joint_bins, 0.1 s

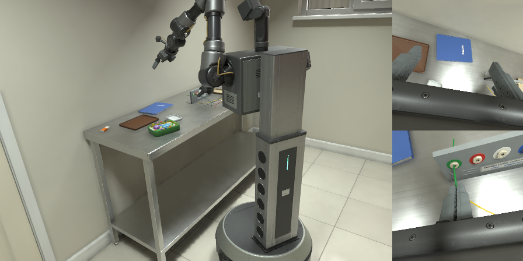R joints 73 8 -78 87 -51 -48 -68, 655 68 914, 66 36 -65, 48 -88 0, 2. L joints 169 -15 146 139 27 -15 13, 491 363 1197, 77 19 -61, 40 -89 22, 110. Torso joints 695. Base. Camera -1147 873 1485, 85 -36 -39, -41 -91 -6

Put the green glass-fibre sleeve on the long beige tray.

128 131 130 138 118 124 138 0 128 128 128 128 128 128 128 255 128 128 128 128
